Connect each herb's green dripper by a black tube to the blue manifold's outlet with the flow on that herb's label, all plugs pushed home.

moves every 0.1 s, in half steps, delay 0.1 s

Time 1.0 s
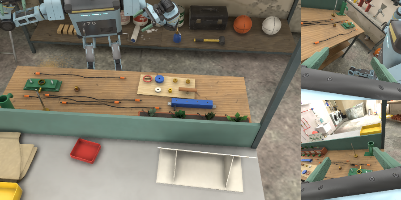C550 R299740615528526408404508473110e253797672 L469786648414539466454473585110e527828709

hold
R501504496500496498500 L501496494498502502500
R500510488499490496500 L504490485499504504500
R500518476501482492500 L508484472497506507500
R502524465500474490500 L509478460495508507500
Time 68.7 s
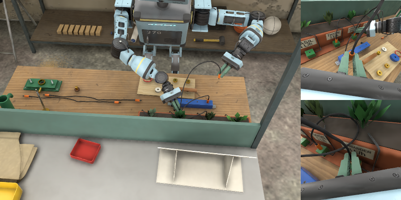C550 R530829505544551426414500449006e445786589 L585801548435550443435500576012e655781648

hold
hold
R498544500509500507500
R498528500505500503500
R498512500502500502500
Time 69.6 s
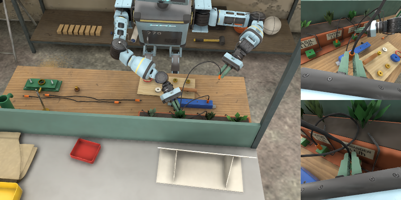C550 R530829505544551426414500449006e444786589 L585801547434550444435500576012e655781648

hold
hold
R498496500498500500515
R498498500
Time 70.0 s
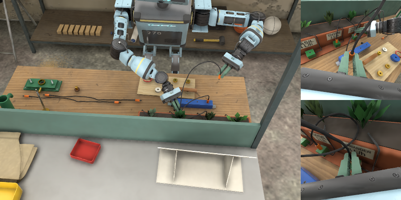C550 R530829505544550426414500449006e444786589 L585801547434550444435500576012e655781648

hold
R498506502
R492496513
R485484529502500500500e468482501
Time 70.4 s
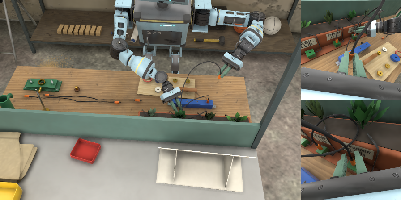C550 R530828505544550425414500449021e443786589 L585801547435550444435500576012e655781648

R473464545502500502500e450466504 L490500502
R467448554505500503500e442454508 L480500501
R467432554507498503500e445440511 L468500501
R468424550509496505500 L460500503
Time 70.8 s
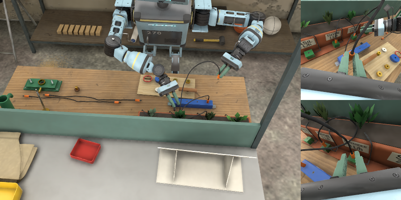C550 R525821514544551426414500449021e434780590 L583801547434550443435500576012e655780647

R454432550509496507500 L452500504
R436448551510494509500 L444502503
R423462549512494508500e427454535 L438502502498502502500
R415472549511496506500e424460541 L436504503
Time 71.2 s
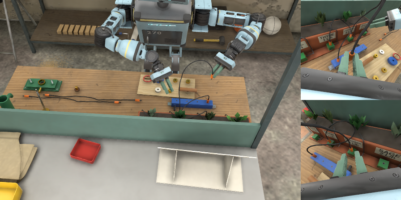C550 R514807525544557431416499446021e420767594 L573802548435550443435500576012e654780642

R411478549509496507500e419468548 L436506503
R411484549509496507500e421478552 L438506502
R408486546509496507500e424482555 L436508503e484490452
R406494546511496506500e427492559 L437516500
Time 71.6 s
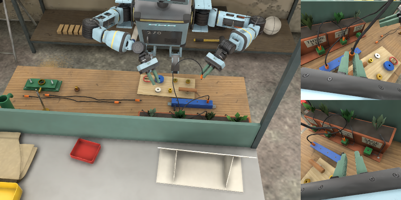C550 R496801535543564436417499444021e403760604 L559802548434549444435500576012e651779633

R406490546511494506500e426498565 L437514500
R406494546511494506500e434502566 L439520500
R408492544509496507500e440504567 L439522500
R408494546509496507500e441512571 L441526498
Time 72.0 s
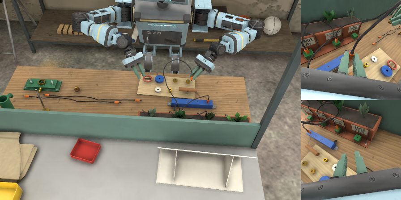C550 R475799546542570443420499441021e387759618 L546806548434549443435500576012e646779623

R408494546509496507500e446512574 L445530497
R406494544509496507500 L448534494
R406492544509496507500 L452538494
R408494544509496507500 L460540492
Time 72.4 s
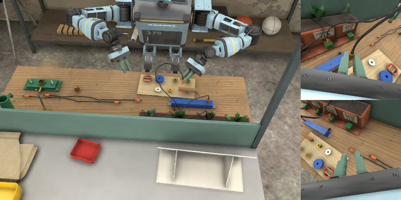C550 R455798556540576448421499438021e375762634 L533812547434549443435500576012e640782612

R412496543509496507500 L468540493
R421494540507496505500 L479536493
R438496531505498503500 L485526496
R459498521505500503500 L491518497
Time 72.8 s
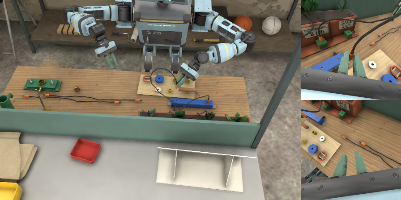C550 R436797565538580454423500436021e368768649 L526821546434549443435500576012e634788606

R479498510 L495510497
R494500501 L500504498
hold
hold
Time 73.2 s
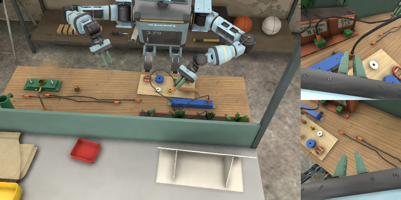C550 R430796568537582456423500436021e366770653 L525823545434549443435500576012e633790605

R500500500
hold
hold
L502504489e500494498
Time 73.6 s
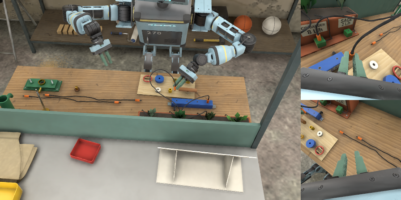C550 R430796568537582456423500436021e366770653 L525823545434549443435500576012e633790605

L508512474e497494496
L512522462e495500495
L512528453e493506493
L510532462e493508493
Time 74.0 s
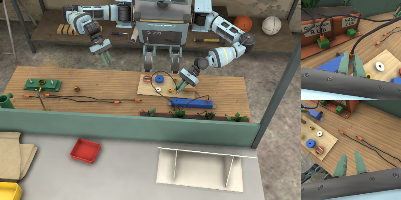C550 R430796568537582456423500436021e366769653 L527827539434549443435500576012e632789604

L507534481e493512495
L503530493e496514499
L500522498
L500520500
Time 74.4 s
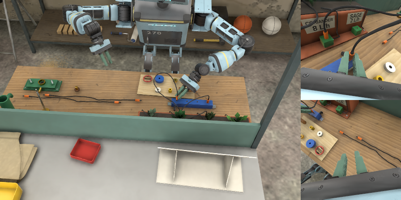C550 R430796568537582456423500436021e366769653 L528833535434549443435500576012e631792603

L500522500
L502520502502500498500
hold
hold
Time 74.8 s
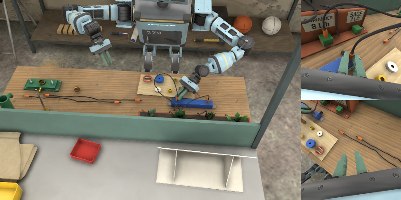C550 R430796568537582456423500436021e366769653 L527835535433548443435501576012e631794603

hold
L502520500505500495500
L502528500507500493500
L502534500507498493500
L502540502509498492500
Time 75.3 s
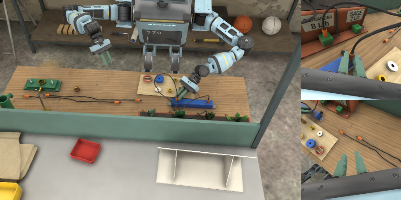C550 R430796568537582456423500436021e366769653 L527835535433549443436501577012e630793603

L502544502
L502540502
L502540502509498492500
hold
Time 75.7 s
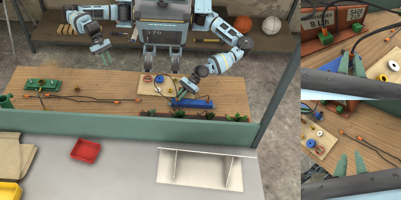C550 R430796568537582456423500436021e366769653 L527837535434549444435501576012e630794603

hold
L502528502505500495500
L502516502502500498500
L502504502500498500500
L502496500500498502500
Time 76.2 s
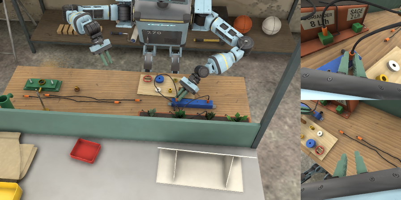C550 R430796568537582456423500436021e366769653 L527837535434549444435500576012e630794603

L500492500498500502500
hold
hold
hold
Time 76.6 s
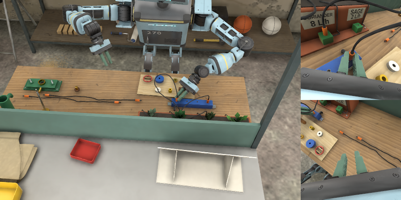C550 R430796568537582456423500436021e366769653 L527837535434549444435500576012e630795603

hold
L502494502498500502510
L500496502498500502509
hold
L505506503
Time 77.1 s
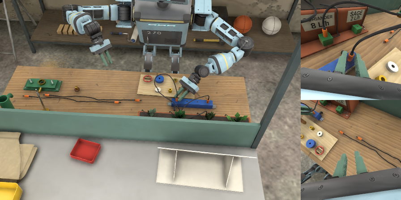C550 R430796568537582456423500436021e366769653 L527836535433548443435500576021e631795603

L514496510e512488508
L526484522502500498500
L540464534505500493500
L547448541509500490500
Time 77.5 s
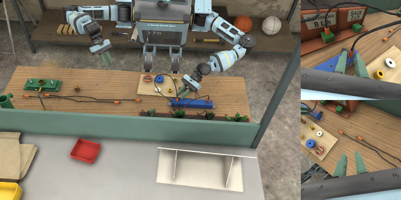C550 R430796568537582456423500436021e366770653 L531833538434549444435500576021e633792605

L545432537513500484500
L538420532519500479500
L536414533520500476500
Re500502500 L540416536522500476500e507440517
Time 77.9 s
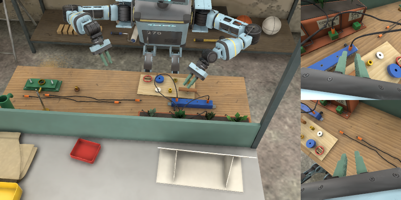C550 R430796568537582456423500436021e366770653 L541818546441563449435500576021e640779612

Re500492502 L549422540522502474500e508444523
L556430543522502474500e510460523
L563438546522500476500e510470525
L563450546521500478500
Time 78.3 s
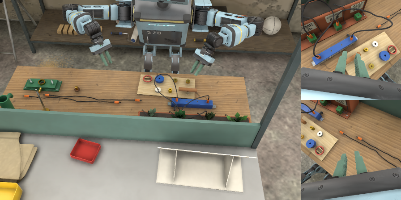C550 R430796568537582456423500436021e366768653 L552801555454580461435500576021e642768617

L551466536515502481500
L537478524510502486500
L520490511
L507496503
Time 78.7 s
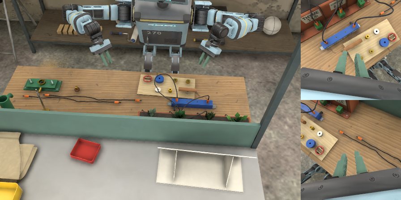C550 R430796568537582456423500436021e366769653 L562794562464588469436500577021e644765622

L500500500502498500500
hold
hold
hold
B500498500
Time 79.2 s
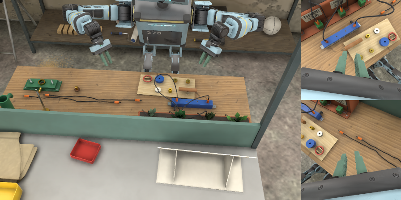C550 R430796568537582456423500436021e366769653 L562794562464588470435500576021e644764622

B500495500
B500492500
B500489500
B500486501
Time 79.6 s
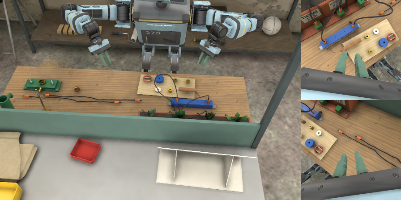C550 R427796568537582456423500436021e365769653 L560794562464588470435500576021e642764622

B500482501
B500480500
B500477500
B500474501
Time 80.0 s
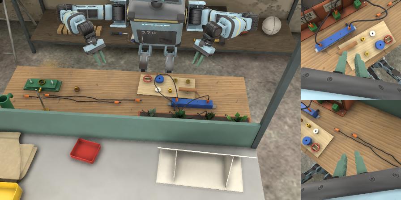C550 R420796568537582456423500436021e357769654 L552794563464588470435500576021e635764623

B500472501
B500470501
B500468501
B500466501
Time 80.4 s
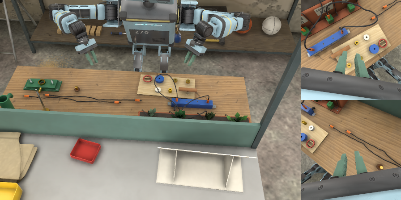C550 R408796569537582456424500435021e345769654 L540794564464588469435500576021e623764624

B500465501
B501464501
B501463501
B500461501
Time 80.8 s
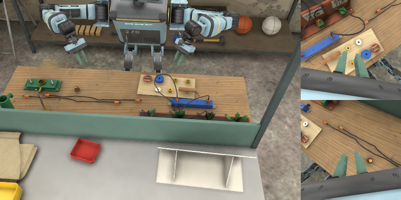C550 R392796570537582456424500435021e330769655 L525794566464588469435500576021e608764625

B500461501
B500461501
B500461501
B500461501
